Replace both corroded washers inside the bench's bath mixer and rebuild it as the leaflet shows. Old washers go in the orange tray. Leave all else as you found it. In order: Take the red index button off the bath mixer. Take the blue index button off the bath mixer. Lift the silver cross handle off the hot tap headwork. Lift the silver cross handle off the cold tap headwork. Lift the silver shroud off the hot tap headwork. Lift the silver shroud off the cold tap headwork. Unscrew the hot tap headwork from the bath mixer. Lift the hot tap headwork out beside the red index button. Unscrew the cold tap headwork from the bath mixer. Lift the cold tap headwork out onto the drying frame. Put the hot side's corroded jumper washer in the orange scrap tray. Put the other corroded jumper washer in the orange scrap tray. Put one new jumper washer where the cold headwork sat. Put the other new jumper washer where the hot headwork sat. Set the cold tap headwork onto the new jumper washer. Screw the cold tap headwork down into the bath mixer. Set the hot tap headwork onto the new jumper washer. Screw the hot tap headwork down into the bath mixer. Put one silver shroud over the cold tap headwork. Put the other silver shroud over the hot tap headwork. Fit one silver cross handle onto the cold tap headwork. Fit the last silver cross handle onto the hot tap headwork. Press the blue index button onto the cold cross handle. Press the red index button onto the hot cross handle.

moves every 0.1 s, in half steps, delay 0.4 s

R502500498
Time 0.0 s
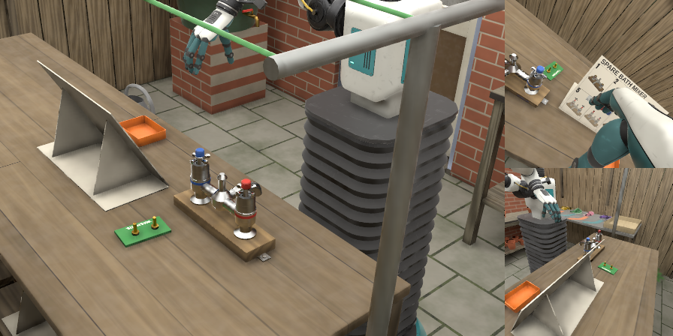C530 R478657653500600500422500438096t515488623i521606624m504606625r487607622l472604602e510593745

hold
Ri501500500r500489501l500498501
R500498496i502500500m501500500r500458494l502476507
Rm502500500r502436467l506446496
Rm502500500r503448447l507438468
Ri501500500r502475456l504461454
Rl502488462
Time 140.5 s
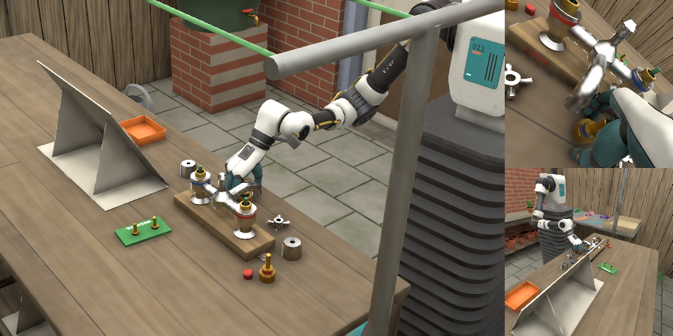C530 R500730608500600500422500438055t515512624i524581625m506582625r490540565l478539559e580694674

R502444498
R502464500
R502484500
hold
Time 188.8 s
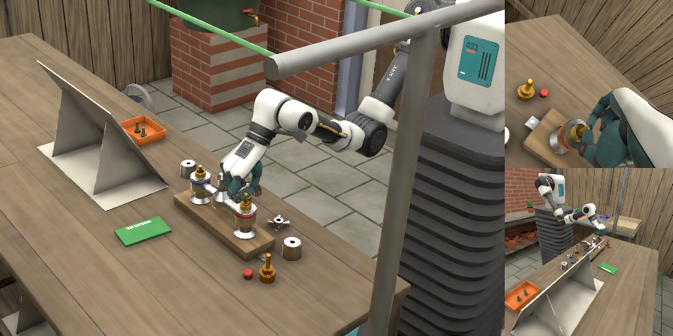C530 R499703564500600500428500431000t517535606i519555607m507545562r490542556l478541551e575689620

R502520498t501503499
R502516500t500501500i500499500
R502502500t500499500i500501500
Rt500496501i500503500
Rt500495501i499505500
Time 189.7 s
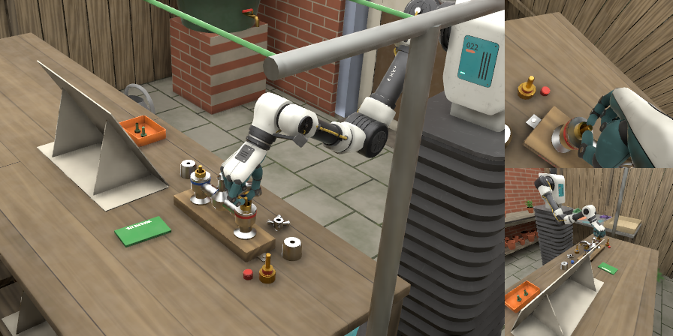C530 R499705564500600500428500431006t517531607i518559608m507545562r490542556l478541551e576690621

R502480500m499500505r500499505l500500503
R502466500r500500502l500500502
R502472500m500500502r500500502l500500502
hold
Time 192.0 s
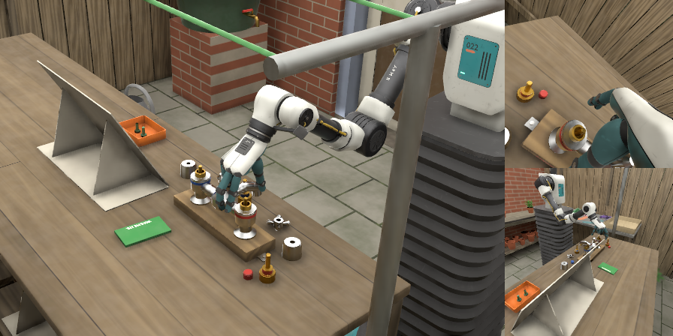C530 R499701564500600500428500431096t515488623i523603625m506606626r490540566l479539559e575689620

R530468590500504498500t500510500i500489500m500488500
R521484593500506498500t500511500i500494500m500495500
R511506592502506498500t500499500i500499500m500499500
R498536584502506498500t500503500i500496500m500496500r500500499l500500499
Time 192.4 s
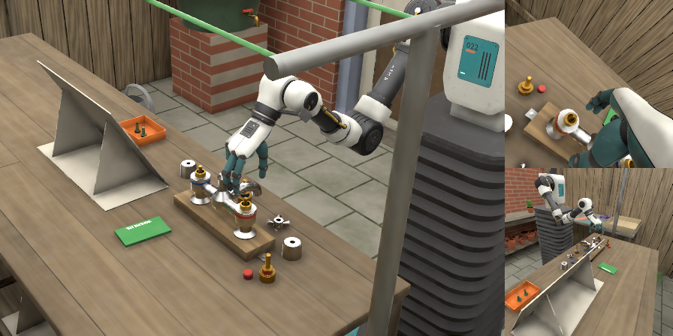C530 R503692575499600500427499432070t515503625i523588625m506589625r490540566l479539559e573692630

R486556571t500503500i500499500m500497500r500500501l500499500
R479568556500504500500t500504500m500499500r500501500
R477564544500504500500t500503500m501500500r500500501
R480552532500504500500t500503500i500498500m500498500r500500499l501500500
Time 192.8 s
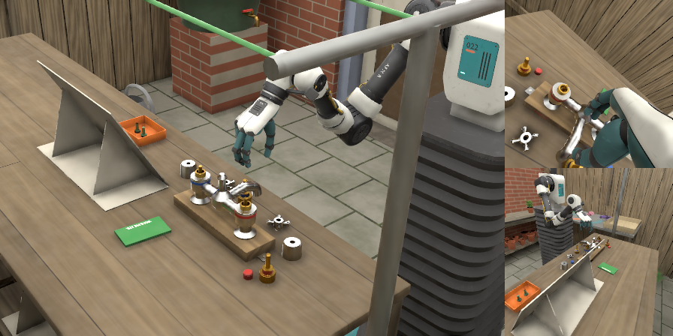C530 R507691595500600500424500435056t515510625i523580625m506581625r490540566l479539559e570693655

R487534523t500500499i501500500m500499500r500499500
R495518511t500501500
Ri500501500m500501500
hold
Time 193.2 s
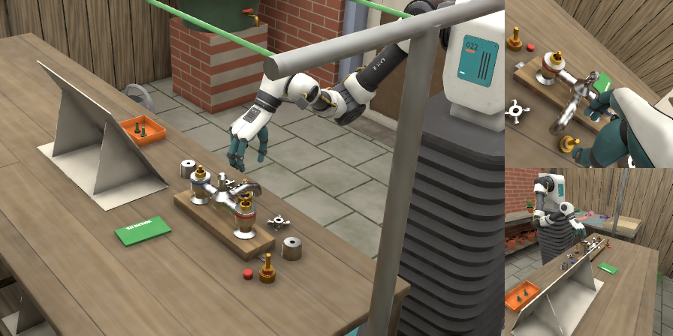C530 R502705607500600501422501437049t515514625i523578625m506579625r490540566l478539559e570691674

Rr500501500
hold
hold
R500498498
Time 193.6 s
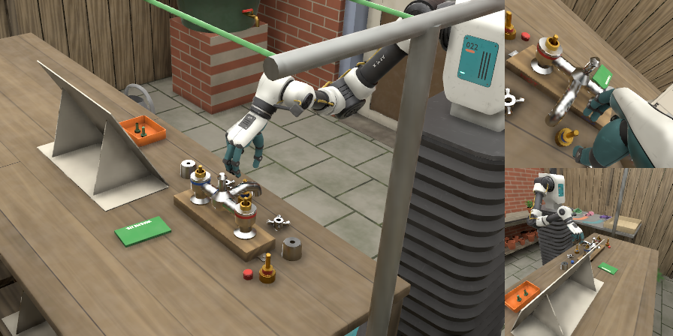C530 R501708608500600501422500438048t515515625i523579625m506579625r490540566l479539559e571690677

hold
R500500496
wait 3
R502524500
R502552502
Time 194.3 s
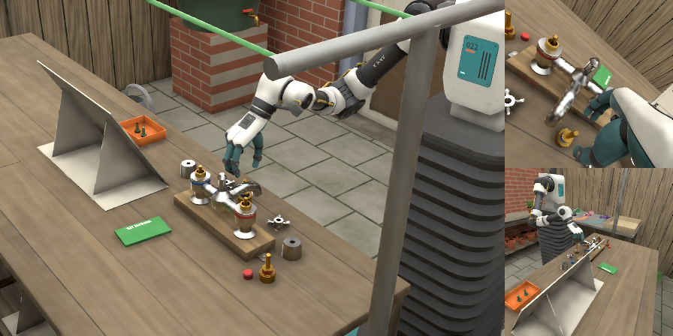C530 R500708608500600500422500438048t515515625i523579625m506579625r490540566l479539559e571690676

R502576500500502500500
R502584498
R502576498
R502556500t500506500i500494500m500494500
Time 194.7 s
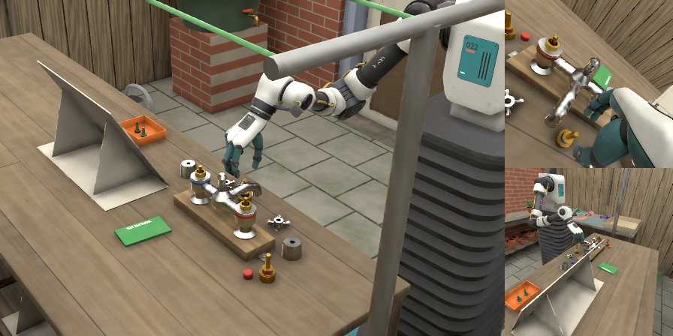C530 R500711608500600501422501438048t515515625i523579625m506579625r490540566l479539559e573692676

R502530500t500512500i500488500m500488500
Rt500512500i500488500m500488500
R500500498t500505499i500498500m500498499
Rt501516495i499494498m500494497r500500498l500501499
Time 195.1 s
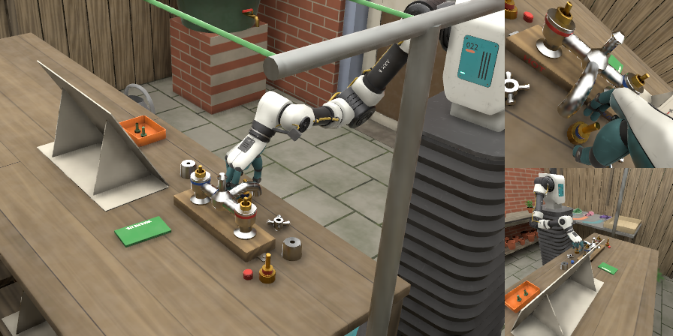C530 R500727608500600500421501438048t515515625i523578625m506578625r490540566l479539559e580696673

Rt503530489i498488496m500488494r500500497l500500497
Rt504537485i498482494m499483493
R502494498t504534486r500500497l501500497
R502474498t504535486i498480494m499481493r500500497
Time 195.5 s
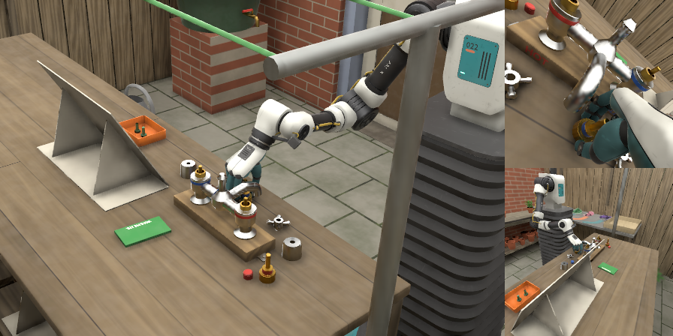C530 R500730608500600500421500438032t515523625i524570626m506570625r490540566l479539559e580697672

R498450498t504535485m500481493l501501498
R489428493500498500500i497480494r500500497l500500498
R477416487500494500500
R462410479500492500500t503534486i497481494m500483493r500501497l500500498
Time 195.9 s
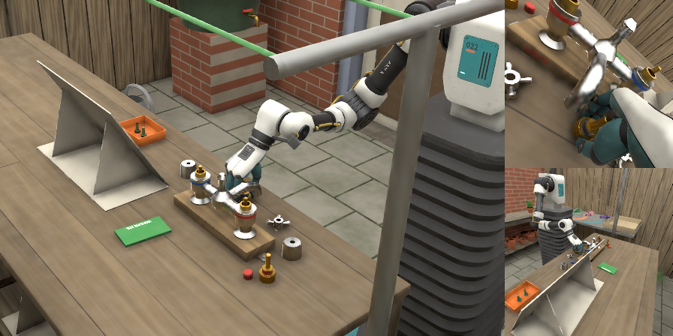C530 R501729608500600500421501438028t515527624i524570625m505569625r490540562l479539556e580696673

R449406472500490500500t503532487i498482494l500501498
R443404469500488500500t503531488i498482495m501484494r500501498
R443404469500488500500t503530488i498483495m501485494r499501498
R441406471500486500500t503530489l500501499
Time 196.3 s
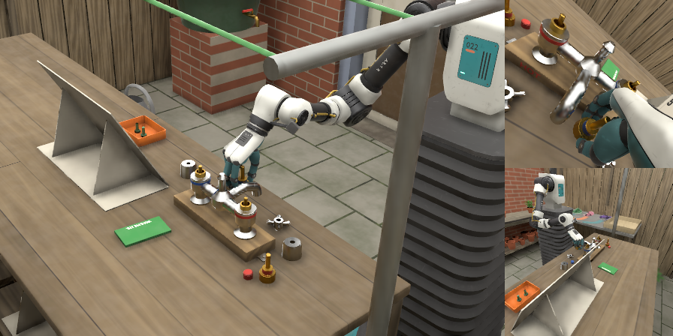C530 R497715606500600500423500436028t515527624i524570625m505569625r490540559l479539554e570692671

R443412473500484500500t503529489i497484495r499501499
R447442486500478500500t503529490m499485495r500501499l500501499
R456478499498472502500t503528490m499486495
R469510506498478502500r500501499
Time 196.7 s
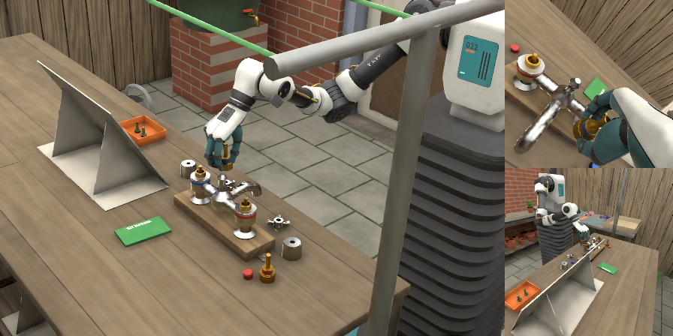C530 R485695600500600500429501430028t515526624i525569625m506569625r490542557l479540552e556683658

R483526506500490502500i498485496
R496520502
hold
Rt503529489i498484495m500485494
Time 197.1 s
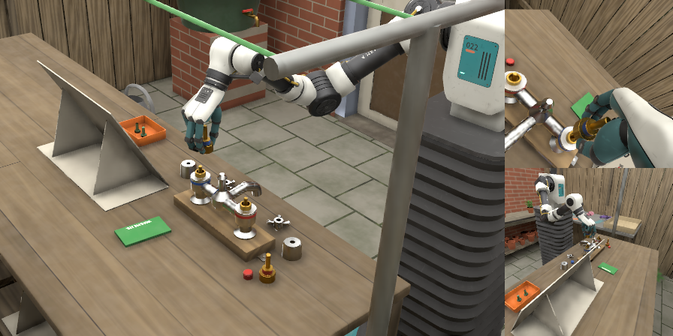C530 R474686598501600500441500419028t515526624i524569625m506569625r490542556l478542551e548674653

hold
hold
hold
hold
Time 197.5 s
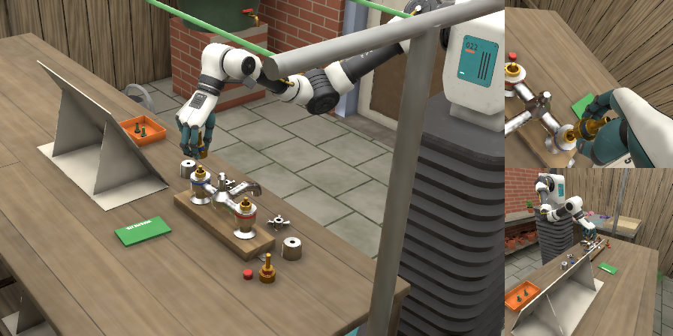C530 R473690599500600500443500418028t515526624i524570625m506569625r490543556l478542551e549675653

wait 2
R502512500
R502528502
R504542500
R504542500
R502534498
R502522498
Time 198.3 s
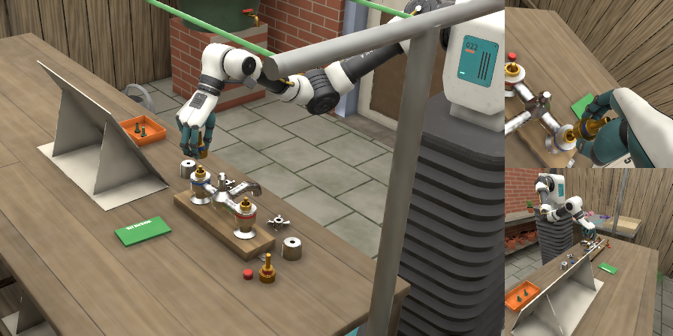C530 R473692599500600500443500418028t515526624i524569625m506569625r490543556l478542551e550676653

R502514498
R504510500
R504506500
Rt504530489i497483495
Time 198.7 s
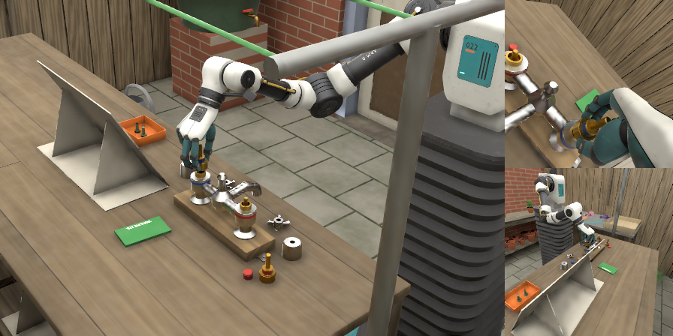C530 R473700599500600500443500418028t515526624i524569625m506569625r490543556l478542551e552678654

R502498498
hold
hold
R502500500
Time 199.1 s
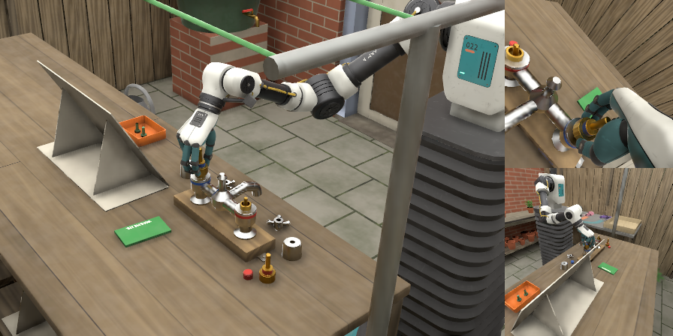C530 R473702599500600500443500418028t515526624i524569625m506569625r490543556l478542551e552679654

R502504500
hold
hold
R502500498500518500500t502527490i498485495m500487495
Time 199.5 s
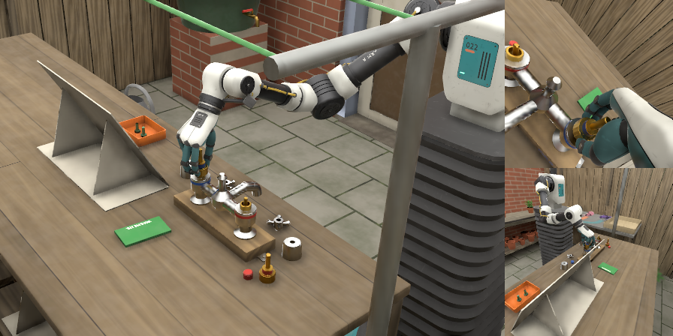C530 R473702599500600500443500418028t516526624i523570625m506569625r490543556l478542551e552679654

R502498498500540500500t501521494i499488497m500490497
R502498498500568500500t501517496i499490498m501492498
R502498498500590500500t501514497i499492498m501493498
R502498498502602500500t502512497i498493498m500494498
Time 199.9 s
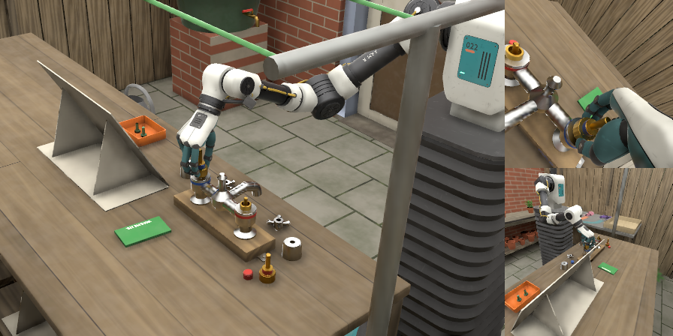C530 R473703599500600500442500418028t516526624i523570625m506569625r490543556l478542551e553680653

R502498498502604500500t502511497m500495498
R502498500502604500500t502512497
R502498500502604500500t503516496i499492498m500493498
R502498498502604500500t503523494i499489498m500490497
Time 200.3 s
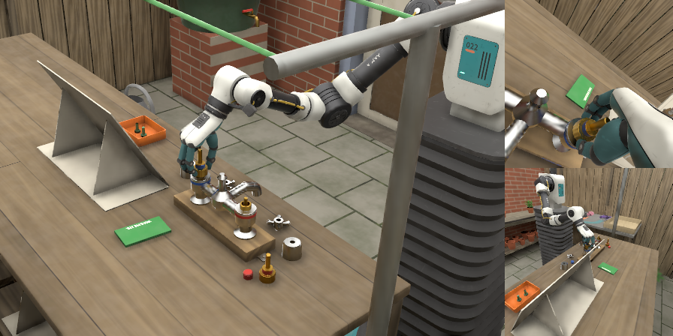C530 R473703599500600499409500458029t514525624i524569625m507569625r490543556l478542551e559685644

R502498498502602500500t503525492i499488497m500489496
R502498498502598500500t503526492i498487497
R502498500502594500500t503520494i498490497m500491497
R502498500502578500500t501508498i499496499m500496499
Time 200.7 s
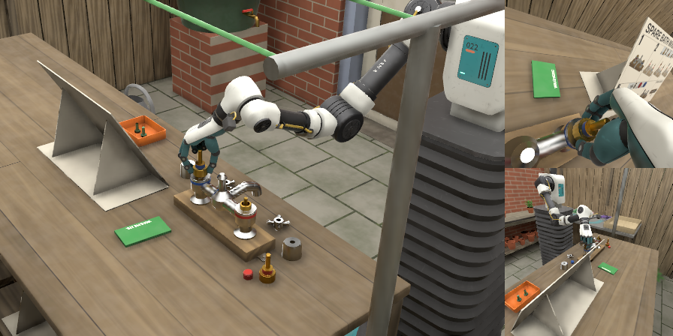C530 R473703599501600499405501532029t515524624i523569625m506569625r490543556l478542551e561682626

R502498500502558500500t500499500i500501500m500501500
R502498500500518500500t500498500i500503500m500503500
R504498500500480500500t501496500i500505500m500505500
R504498500500444500500
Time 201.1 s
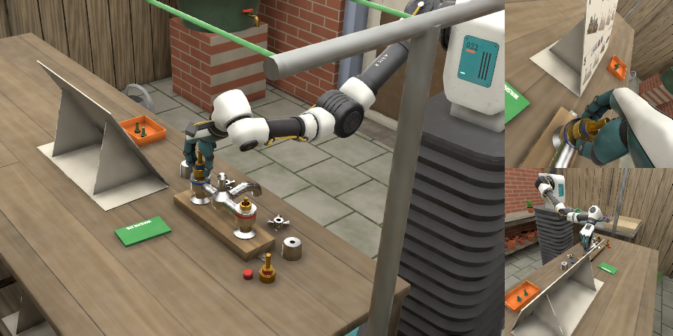C530 R473703599500600500452500588029t514524624i524568625m507569625r490543556l478542551e556667613

R502498500498420500500i500502500m500502500
R502500500498406500500r500499502l500499501
R504498500500398500500r500498506l501498505
R504498500500392502500i500501500m500501500r500499504l500499504
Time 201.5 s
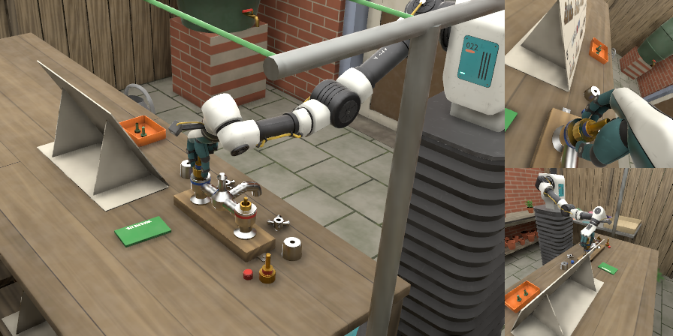C530 R473703599500600500451500587036t515521624i524572625m507573625r490543556l478542551e557669614

R504498500498388502500r500498504l500500505
R502498500498388500500r500499505l500499504
R502498500500388500500l501499504
R502498500498390500500r500501503
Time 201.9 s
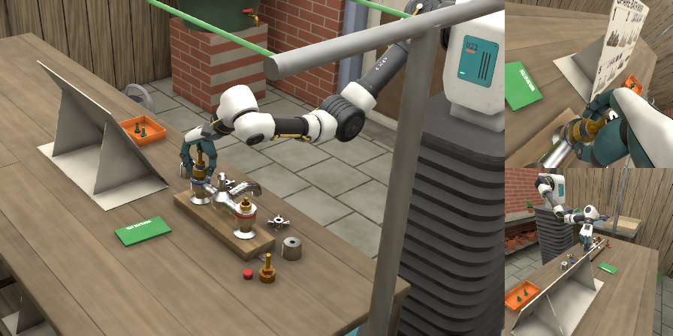C530 R473703599501600500404500527039t515520624i524574625m507574625r490541560l478540554e562683629

R502498500498390500500r500500502
R500498500498392498500l500500501
R500498500498394498500
R500496500496400498500
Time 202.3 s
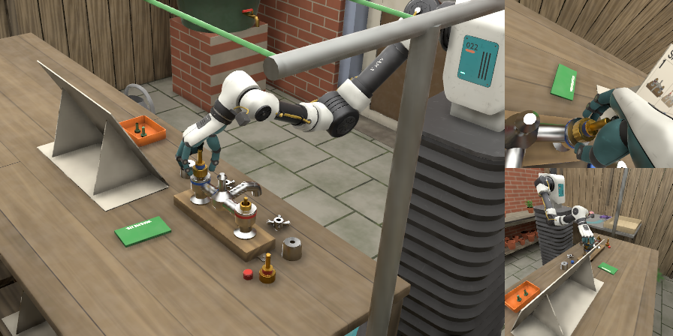C530 R473703599500600501409500458040t515519624i524574625m507575625r490540565l479539558e558684648

R502496500496412498500
R502496500498424500500
R502498498500430500500t500505500i500496500m500495500
R502498498500442500500
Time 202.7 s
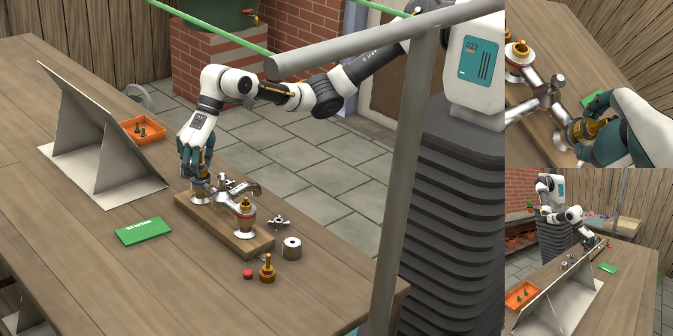C530 R473703599500600501464501407040t515519624i524574625m507575625r490540566l478539560e548674651

R502496498500454500500i500496500
R502496500500484500500t500501500i500496500m500496500
R504496500500516500500t501509498i499495499m499495498r500500499l501500499
R504500502502544500500t502525492i498489497m499489496r500500497l501500497
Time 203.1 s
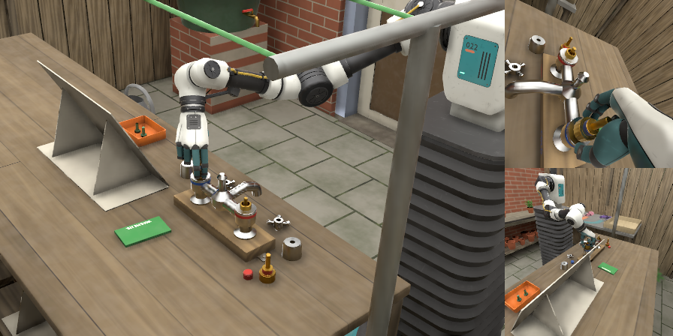C530 R472703599500600500518500402036t515522624i524573625m507572625r490540566l478539560e540659640

R504500502502560500500t504537485i498483495m499484493
R504498500500570500500t504534487i498484495r500500497
R504498500500576502500i498483495m500483494r500500497l501500497
R504498498500588502500t505530489i497484496m500484494
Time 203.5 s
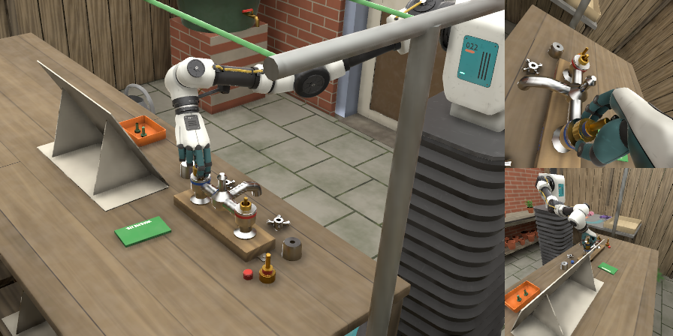C530 R472703599500600500522500402031t514524624i524570625m506569625r490540566l479539559e541661642

R504498498500598500500t504527491i498486496m499486495r500500497
R504498498500606500500t504524493i498488497m499488496r500500497l500500498
R502498498500610500500t504520494i498489498m499490497l500500498
R502498498500612500500t503518495i498490498r500501498
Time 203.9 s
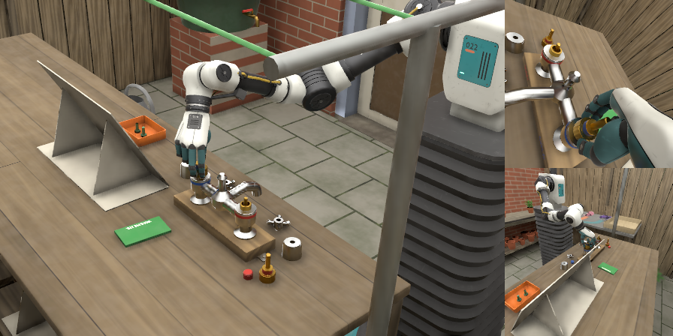C530 R472703599500600501471501404028t514526624i524570625m507569625r490540562l479539556e550676653

R502500498502612500500t503516496i498491498m500492498r500501498l500501498
R502500498502612500500t502515496i499491498
R502500498502612500500m500493498r499501499
R502500498504612498500t502517496l500501499
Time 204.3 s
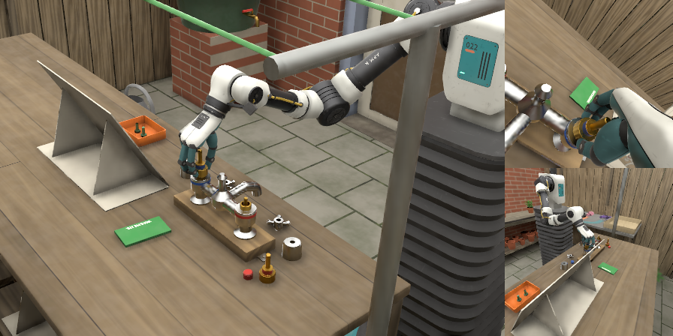C530 R473703599501600499413500451029t515526624i524570625m506569625r490539559l479539553e559685646

R502498498504612498500t502518495r499502499
R502498498502604498500m500493497l500501500
R502498498502596500500t501516496i499493498m500494498l500501500
R502498500502578498500t501507499i499497499m500497499r500499500
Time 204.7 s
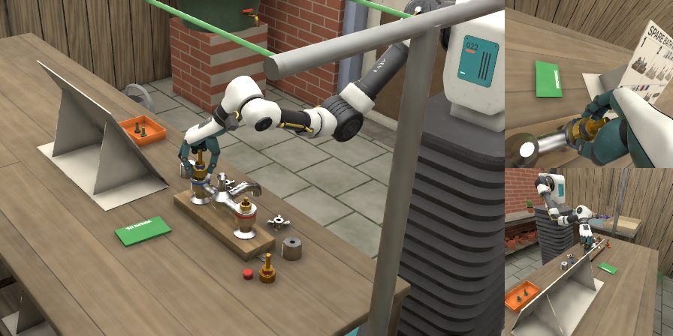C530 R473703599500600499404500529029t515525624i524570625m506568625r490541557l479540551e562682627

R502498500502558498500t501499500i500501500m500501500l500499500
R504498500502536498500t501497500i500503500m500503500
Rt502496500i500505500m500505500
hold
